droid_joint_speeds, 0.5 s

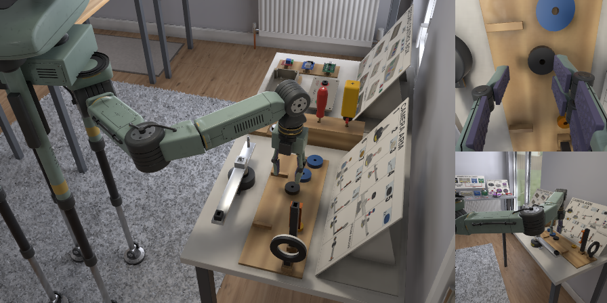R joints 52 96 -83 82 -84 99 -46, 795 -115 80, -1 0 -100, 97 -24 -1, 51. Torso joints 590. Base. Camera 810 -1052 975, -14 74 -66, 99 14 -5

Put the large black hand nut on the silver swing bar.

[-0.05, -0.04, -0.03, -0.09, -0.05, -0.03, -0.62, 0.58, 0.000, 0.000, 0.000, 0.000]
